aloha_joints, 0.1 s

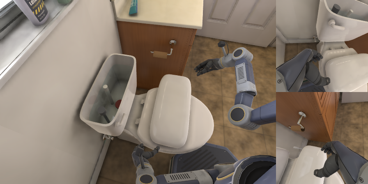R joints -34 30 73 89 5 -83 26, 532 -220 176, 20 76 -61, 64 -58 -51, 72, tips 14 3 125, 21 90 125, 4 90 125, -12 91 122, -27 92 108. L joints 87 -19 -24 115 30 -96 11, 317 270 161, 24 -77 -59, -60 -59 53, 73, tips 15 -3 124, 21 -91 126, 4 -91 125, -12 -92 122, -28 -91 108. Torso joints 408. Camera 196 359 884, 48 -23 -84, -51 -86 -5
[1.514, -0.330, -0.411, 1.999, 0.532, -1.669, 0.188, 0.76, 0.015, -0.003, 0.124, 0.021, -0.091, 0.126, 0.004, -0.091, 0.125, -0.012, -0.092, 0.122, -0.028, -0.091, 0.108, -0.586, 0.527, 1.281, 1.561, 0.095, -1.443, 0.458, 0.75, 0.014, 0.003, 0.125, 0.021, 0.090, 0.125, 0.004, 0.090, 0.125, -0.012, 0.091, 0.122, -0.027, 0.092, 0.108, 0.408]

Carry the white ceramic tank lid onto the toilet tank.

[1.545, -0.356, -0.366, 1.906, 0.551, -1.630, 0.224, 0.76, 0.015, -0.003, 0.124, 0.021, -0.091, 0.126, 0.004, -0.091, 0.125, -0.012, -0.091, 0.122, -0.028, -0.093, 0.109, -0.574, 0.499, 1.365, 1.489, 0.164, -1.399, 0.499, 0.75, 0.015, 0.003, 0.125, 0.021, 0.091, 0.125, 0.004, 0.090, 0.125, -0.012, 0.090, 0.122, -0.028, 0.092, 0.108, 0.408]
